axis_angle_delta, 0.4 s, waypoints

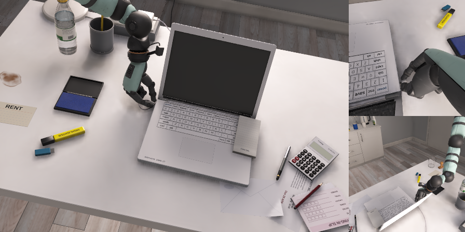R 487 -120 747, 54 -16 -83, -76 -51 -40, 0, tips 14 38 123, 21 56 125, 5 45 65, -12 42 58, -28 40 53. Base. Camera 274 -936 1628, 23 63 -74, 97 -22 11

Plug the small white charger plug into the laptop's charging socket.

position: 0.0 0.0 0.1; rotation: 0.41 -0.83 0.38 0.1; thumb: 0.2 0.1 0.0; index: 0.0 -0.3 -0.1; middle: 0.0 -0.1 0.3; ring: 0.0 -0.2 0.3; little: 0.0 -0.1 0.2
base: 0.0 0.0 0.0
